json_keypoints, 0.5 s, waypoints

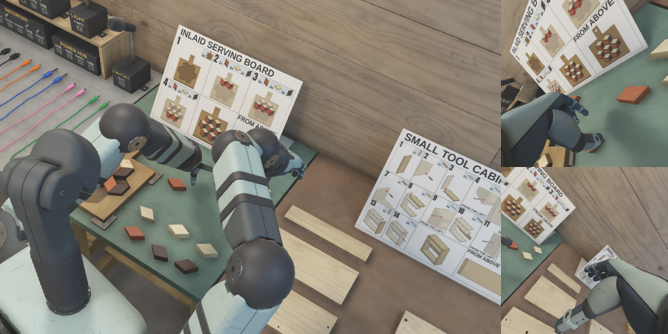R 504 -63 334, 0 0 -100, 100 0 0, 81, tips 13 -10 103, 18 89 104, 3 90 105, -11 90 102. L 564 236 63, 0 0 -100, -74 -67 0, 24, tips 13 -14 105, 13 -64 105, 6 -36 63, -9 -34 55. Base. Camera -114 -440 1145, 55 40 -73, 67 -73 10
{"right": {"points": [504.5, -62.6, 454.2, 454.0, -62.7, 334.3, 554.6, -62.8, 334.1], "thumb": [12.5, -10.3, 103.3], "index": [17.8, 89.0, 104.3], "middle": [3.3, 89.6, 105.3], "ring": [-10.6, 89.9, 102.2]}, "left": {"points": [563.6, 236.0, 183.1, 547.7, 221.1, 63.1, 580.1, 250.4, 63.1], "thumb": [12.6, -14.1, 104.6], "index": [13.0, -64.1, 105.3], "middle": [5.6, -36.5, 62.5], "ring": [-8.7, -34.2, 54.9]}, "base": [0.0, 0.0, 0.000]}

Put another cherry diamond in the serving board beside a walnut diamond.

{"right": {"points": [504.3, -63.0, 454.5, 453.9, -63.2, 334.6, 554.5, -63.2, 334.5]}, "left": {"points": [622.8, 176.3, 181.9, 607.4, 161.3, 61.8, 639.7, 190.4, 61.9], "thumb": [12.7, -13.7, 104.6], "index": [13.1, -64.4, 105.2], "middle": [5.6, -36.5, 62.6], "ring": [-8.7, -34.0, 54.5]}}
